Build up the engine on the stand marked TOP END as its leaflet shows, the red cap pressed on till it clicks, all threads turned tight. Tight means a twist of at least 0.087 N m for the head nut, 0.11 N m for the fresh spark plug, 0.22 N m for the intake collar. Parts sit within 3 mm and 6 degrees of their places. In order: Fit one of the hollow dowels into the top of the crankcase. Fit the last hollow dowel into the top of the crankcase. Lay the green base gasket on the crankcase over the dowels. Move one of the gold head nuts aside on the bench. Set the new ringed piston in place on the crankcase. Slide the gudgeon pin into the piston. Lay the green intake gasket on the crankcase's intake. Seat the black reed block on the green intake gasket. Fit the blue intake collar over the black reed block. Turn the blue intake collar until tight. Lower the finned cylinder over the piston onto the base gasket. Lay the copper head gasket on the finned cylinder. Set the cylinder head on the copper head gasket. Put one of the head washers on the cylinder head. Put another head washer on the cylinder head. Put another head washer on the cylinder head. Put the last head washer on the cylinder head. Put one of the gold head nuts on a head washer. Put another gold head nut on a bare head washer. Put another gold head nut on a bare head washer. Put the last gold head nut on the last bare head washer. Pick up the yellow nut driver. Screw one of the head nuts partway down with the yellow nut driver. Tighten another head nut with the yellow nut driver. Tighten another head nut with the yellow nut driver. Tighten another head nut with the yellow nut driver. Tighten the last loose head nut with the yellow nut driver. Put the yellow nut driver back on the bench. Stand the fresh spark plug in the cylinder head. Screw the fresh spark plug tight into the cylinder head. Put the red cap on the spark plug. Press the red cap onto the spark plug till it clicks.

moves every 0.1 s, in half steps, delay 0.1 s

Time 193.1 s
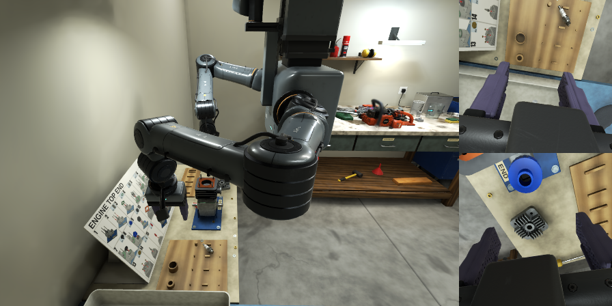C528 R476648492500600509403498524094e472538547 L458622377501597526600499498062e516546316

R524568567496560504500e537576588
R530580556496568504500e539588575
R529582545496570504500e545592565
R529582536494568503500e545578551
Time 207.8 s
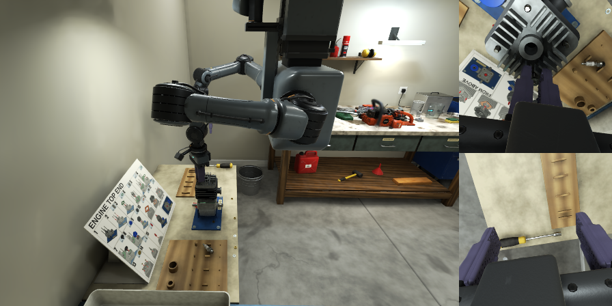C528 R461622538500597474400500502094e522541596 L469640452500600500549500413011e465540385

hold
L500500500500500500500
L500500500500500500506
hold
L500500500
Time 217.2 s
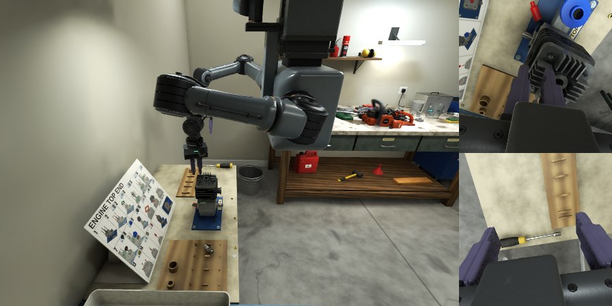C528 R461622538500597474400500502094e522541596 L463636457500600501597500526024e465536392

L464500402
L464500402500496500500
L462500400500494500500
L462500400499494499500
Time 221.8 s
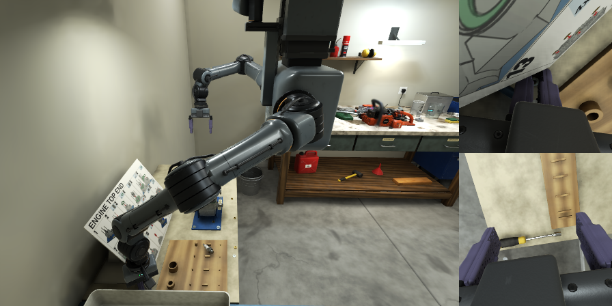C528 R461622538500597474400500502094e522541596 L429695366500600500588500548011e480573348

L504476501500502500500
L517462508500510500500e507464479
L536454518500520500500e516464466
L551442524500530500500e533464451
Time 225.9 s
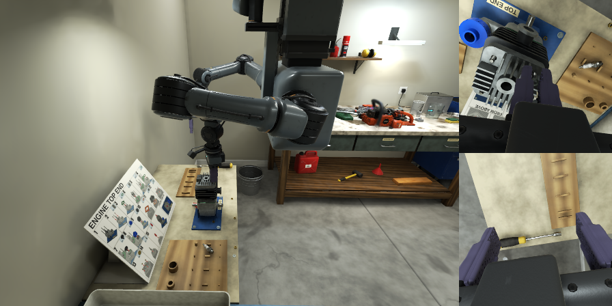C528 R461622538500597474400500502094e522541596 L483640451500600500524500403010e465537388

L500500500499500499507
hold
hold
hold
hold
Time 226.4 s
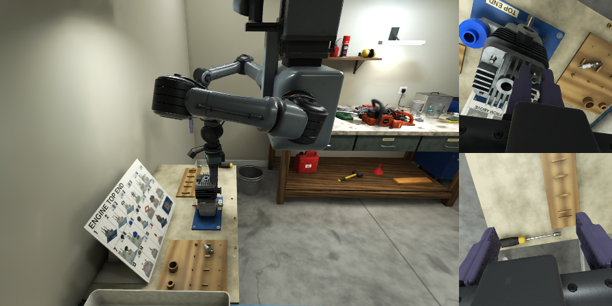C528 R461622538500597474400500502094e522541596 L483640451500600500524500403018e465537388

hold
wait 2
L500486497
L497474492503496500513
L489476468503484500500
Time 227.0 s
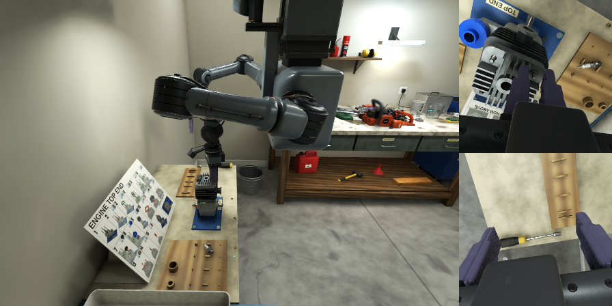C528 R461622538500597474400500502094e522541596 L483638451500600500524500403017e466536388

L480482442506470500500
L473482419507458498500
L468482406508452497500
L467482399510450496500e560500361
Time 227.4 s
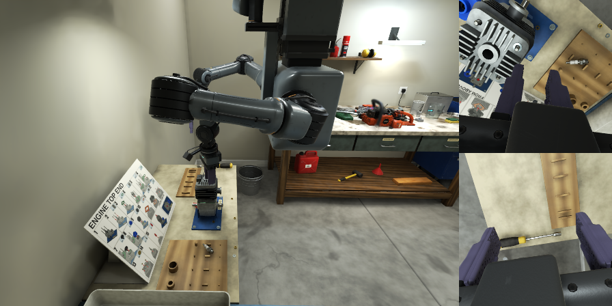C528 R461622538500597474400500502094e522541596 L479634439500600504544504410030e469534370

L467482399510448496500e573502365
L467480399511448494500e585506379
L465480400510450493500
L465480398510450493500
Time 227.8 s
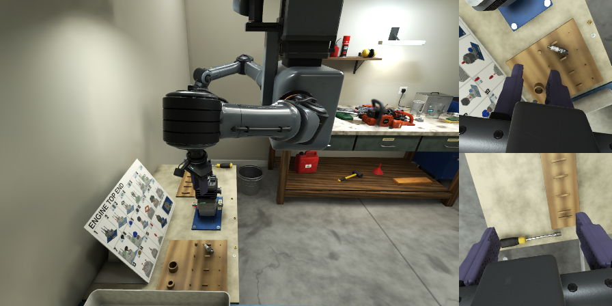C528 R461622538500597474400500502094e522541596 L472629417501599513575508435030e485535341

L465482398508450491500
L467482399508450491500
L467482405508450491500
L471484414507458490500
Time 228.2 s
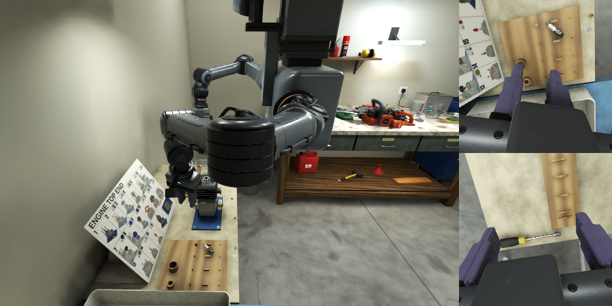C528 R461622538500597474400500502094e522541596 L464625395501598520595506468030e505540323

L474486431505466491500
L482490452506474494500
L491494469503484497500
L494498486501494499500
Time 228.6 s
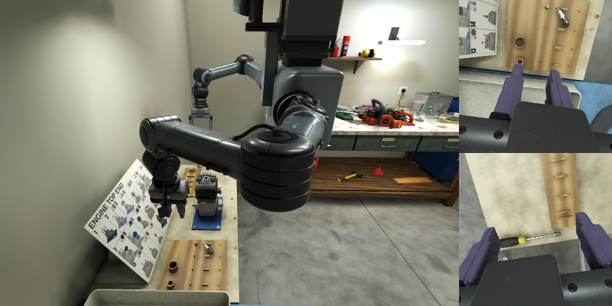C528 R461622538500597474400500502094e522541596 L459622379501597526600501495030e516544317

L496500496
hold
hold
B495500500
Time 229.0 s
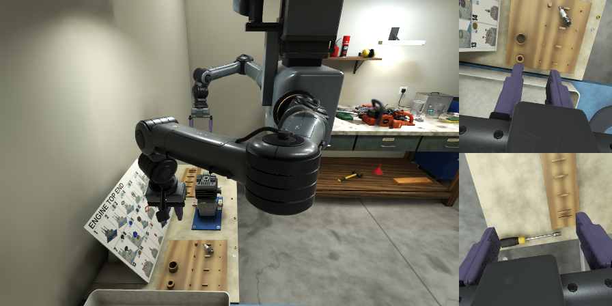C528 R461622538500597474400500502094e522541596 L458622377500596526600500498030e517544316

B483500500
B468500501
L506502500 B455500501
B449500501
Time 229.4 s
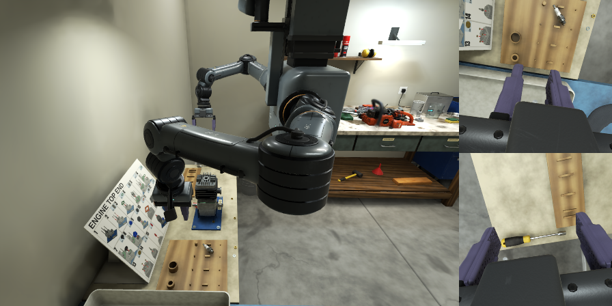C528 R468622538500597474400500502094e528541596 L465622377500596526600500498030e524544316

B451500501
B460500501
B475500501
hold
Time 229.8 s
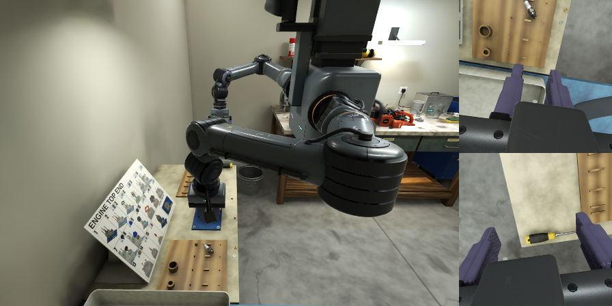C528 R489622537500597474400500502094e549541596 L487622376501596526600500498030e545544316

hold
L499508504499506501494 B500500500
L506522508497512503500
L513540515496520504500
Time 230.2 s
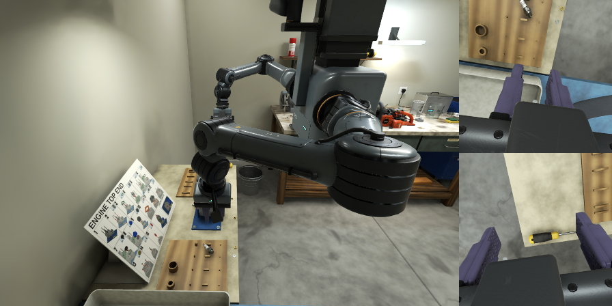C528 R490622537500597474400500501094e551541596 L489622377500597526600501497030e547544316

L512552520495528509500
L518568525493538510500
L523582531490546510500
L522588535490548510500e451512525
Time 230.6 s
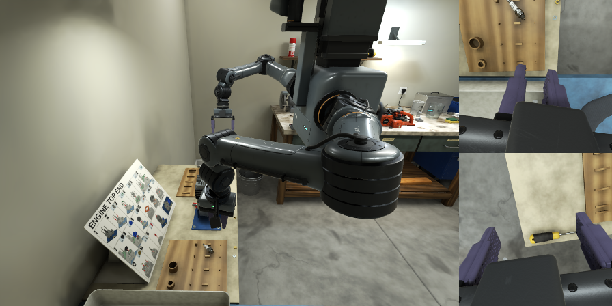C528 R491622537500597474400500501094e551541596 L492634381500598522597505476024e544547317

L522590535489550509500
L523590533489552509500
L523590533490552507500
L523590533490552507500
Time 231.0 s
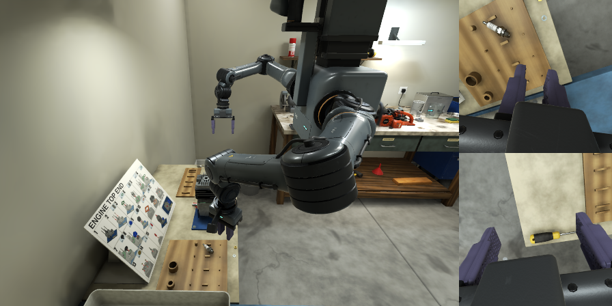C528 R491622537500597474400500501094e551541596 L497654388500599513580508440024e532551324

L522590535490550507500e450554544
L522588535490550504500
L522582532490548502500
L516570526492540503500
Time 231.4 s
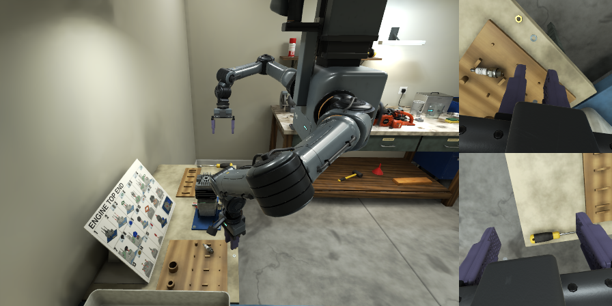C528 R491622537500597474400500501094e551541596 L502674396500600506551505414024e520562334

L513556521494532503500e477542539
L509538514496522502500e491536521
L507524510497514500500e497528511
L503512506e500516506
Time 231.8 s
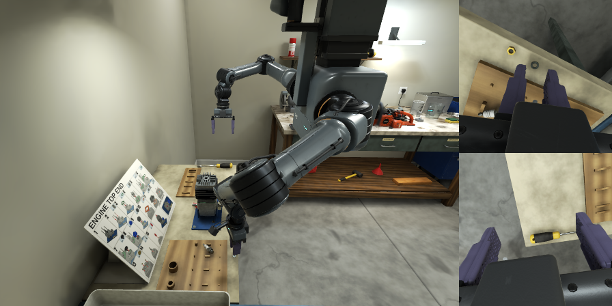C528 R491622537500597474400500501094e551541596 L505686401500600501527501404024e514571342

L501504501500502500500
hold
hold
L500508497
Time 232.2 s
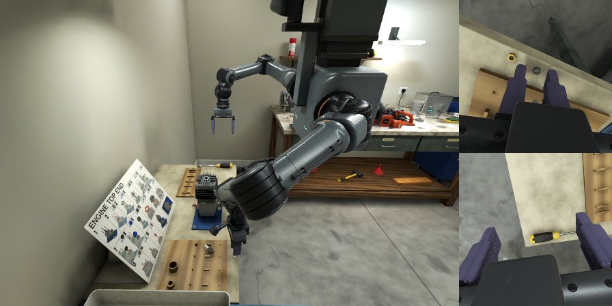C528 R491622537500597474400500501094e551541596 L506688402500600500524500403024e514573343

L498518496
L500524497
L501522499
L501520499
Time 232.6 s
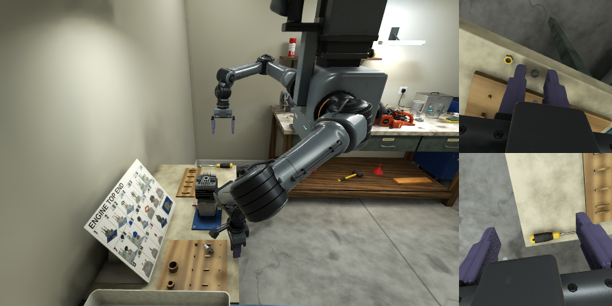C528 R491622537500597474400500501094e551541596 L506691401500600500524500403024e514574344

L500516500
hold
hold
L501502499
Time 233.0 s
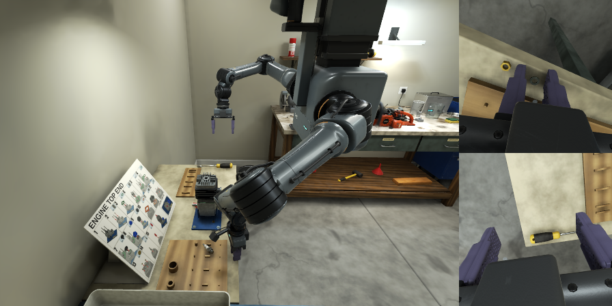C528 R491622537500597474400500501094e551541596 L506695401500600500524500403025e514576344

L500502500500500500485
hold
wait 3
L500502500
hold
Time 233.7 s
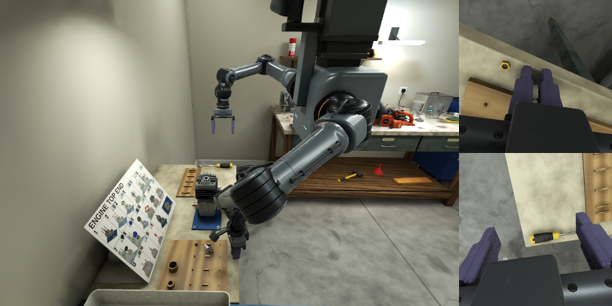C528 R491622537500597474400500501094e551541596 L506695401500600500524500403011e514576344

hold
L500488500500500500497
L499470504500502500500
L491454521500506500500
L485442541500510500500
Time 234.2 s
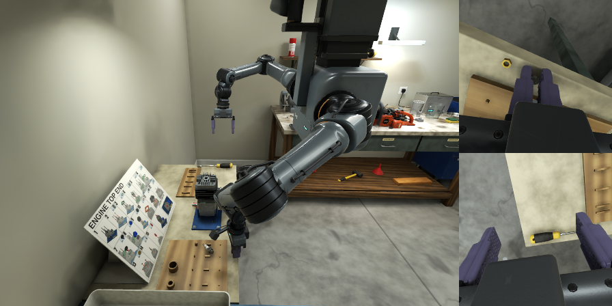C528 R491622537500597474400500501094e551541596 L506692401500600500524500403011e514575344

L480428556500514500500e465460536
L477418561500516500500
L475414567500516500500
L476416568499516499500
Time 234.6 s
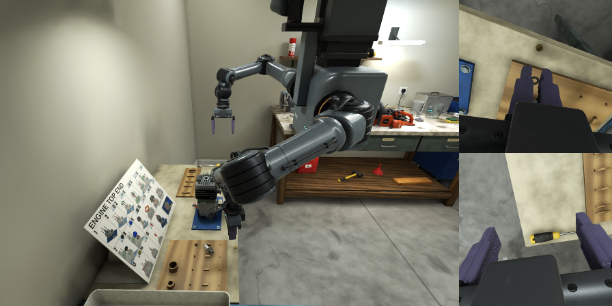C528 R491622537500597474400500501094e551541596 L501676412499600500514500401011e508567350

L475416567499518499500
L476414566500518500500
L476414566500518500500
L478416567500518500500e479430563
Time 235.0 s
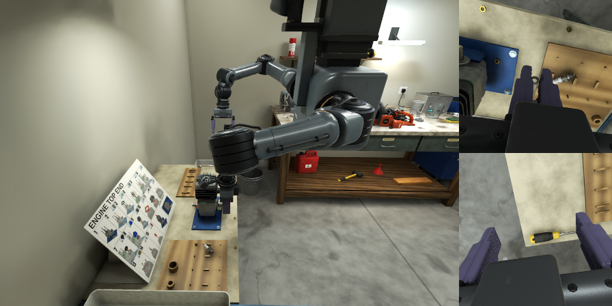C528 R491622537500597474400500501094e551541596 L496657427500600500501500400011e501557361

L476416568500516500500e483418567
L473418569500516500500e492412570
L471434577500518500500e495428578
L469454584500520500500e495458584
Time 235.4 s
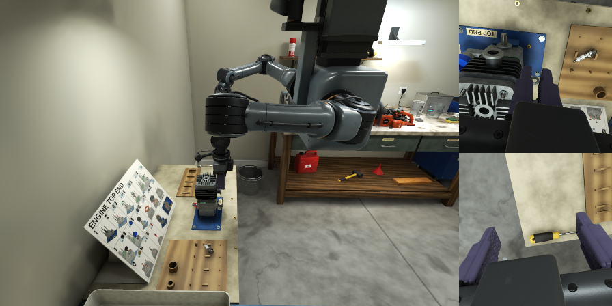C528 R491622537500597474400500501094e551541596 L491639442500600500488500401011e498540375

L471486583500518500500e493490582
L473512574500514500500e493510577
L481520554500508500500
L487514534500506500500
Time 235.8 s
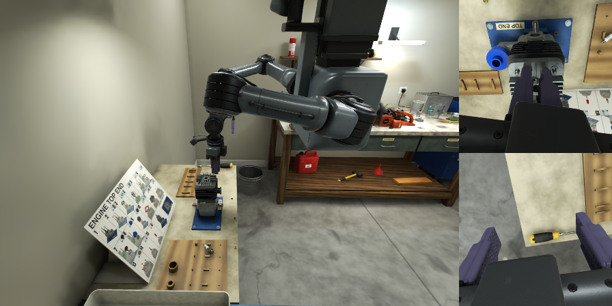C528 R491622537500597474400500501094e551541596 L484634459500600500475500403011e496536393

L493508516
hold
hold
hold
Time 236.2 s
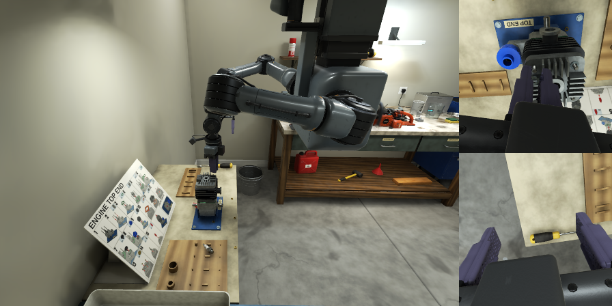C528 R491622537500597474400500501094e551541596 L483636464500600499472499404011e496537398

L500506500
L500514500
L500516500
L500514500
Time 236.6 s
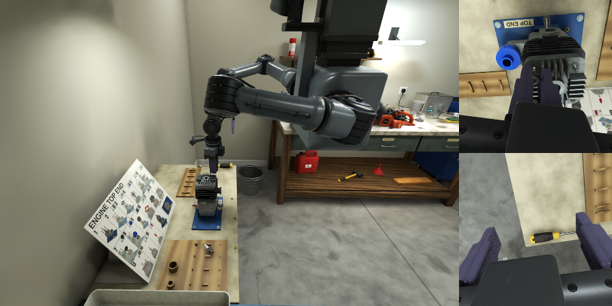C528 R491622537500597474400500501094e551541596 L483638464500600500472500404011e496538398

hold
hold
hold
hold
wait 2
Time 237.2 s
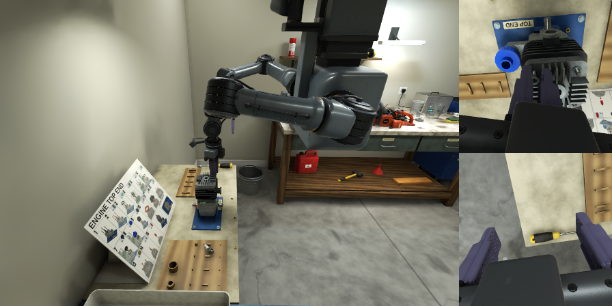C528 R491622537500597474400500501094e551541596 L483640464500600500472500404011e496539399

L500500500501500499506
hold
hold
hold
hold
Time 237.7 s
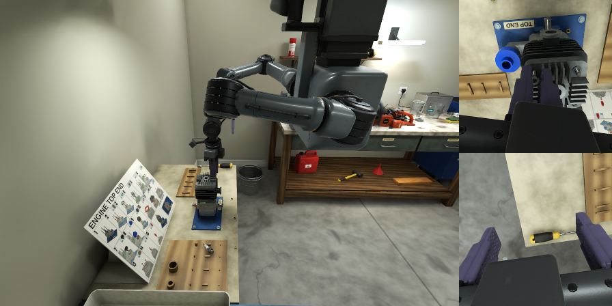C528 R491622537500597474400500501094e551541596 L483640464500600500472500404012e496540398

hold
hold
hold
L501488499500498500500
L508476497500494500507
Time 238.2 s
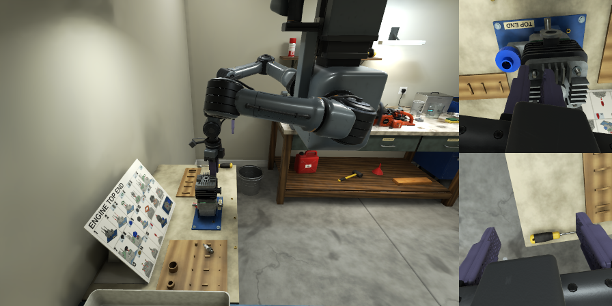C528 R491622537500597474400500501094e551541596 L483639464500600500473500404017e496540398

L528482491500480500500
L552498486500462500500
L572518483500442500500
L580534480500428500500e498518490
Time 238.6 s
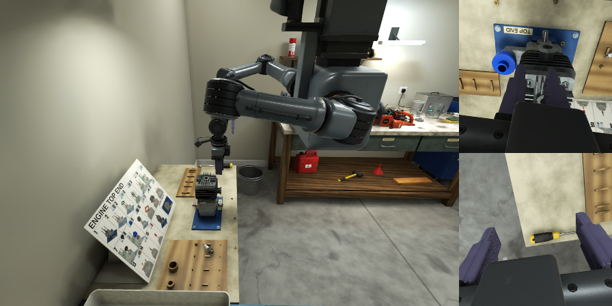C528 R491622537500597474400500501094e551541596 L491637462500600500494500400024e496539395

L577558480500420500500e497524500
L566576483500418500500e494552503
L553592487499420499500e493580504
L539600491499424499500e499586510
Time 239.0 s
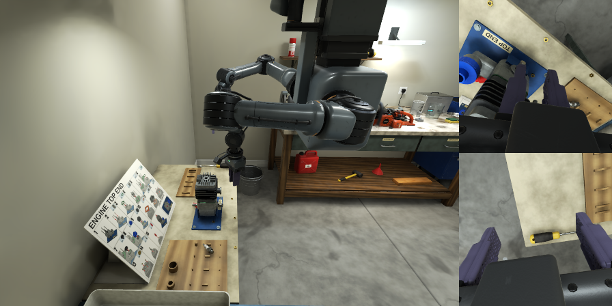C528 R491622537500597474400500501094e551541596 L506651458500600500551500414024e495547393

L531602494500426500500e503590500
L527602492501428501500e511602494
L521598492500428500500
L508588494500430500500
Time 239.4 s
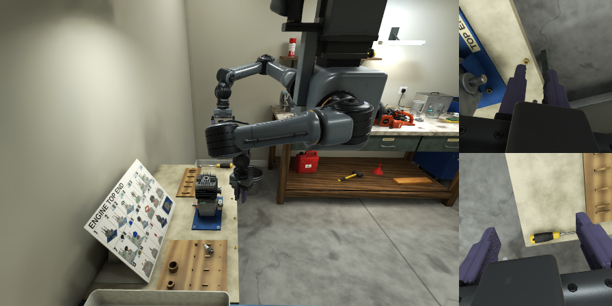C528 R491622537500597474400500501094e551541596 L513674456500600500589500454024e495568394

L483568498500440500500
L462544499500454500500
L459524502501468501500
L473512502501480501500
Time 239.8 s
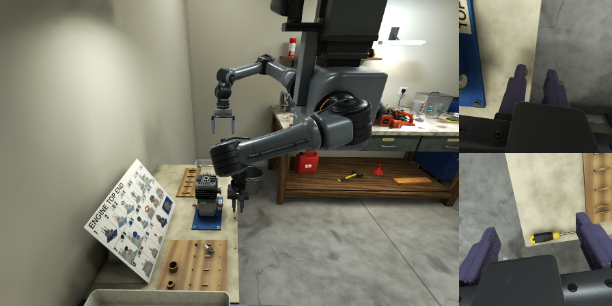C528 R491622537500597474400500501094e551541596 L509687456500600500600500494024e499581393

L487506499500490500500
hold
L500500500
hold
hold
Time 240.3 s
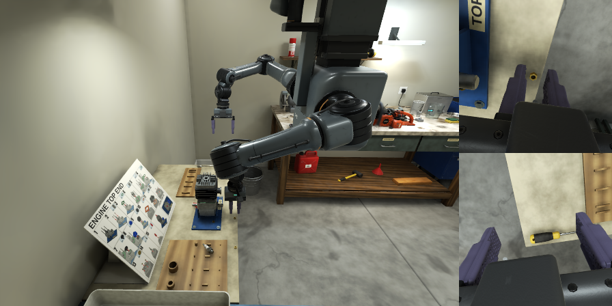C528 R491622537500597474400500501094e551541596 L506688456500600500600500501024e499582392

L500508500
L501518499
L501522499
L499520499
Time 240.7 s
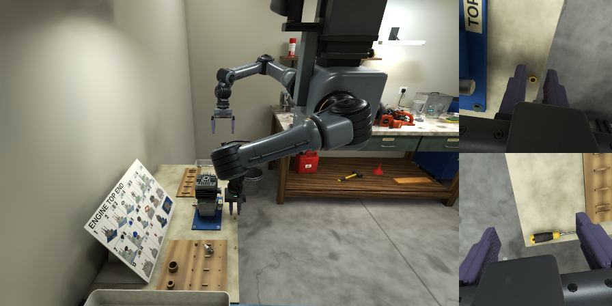C528 R491622537500597474400500501094e551541596 L506691456500600500600500501024e500583392

L499518499
L500516500
Le500500503
L500502500
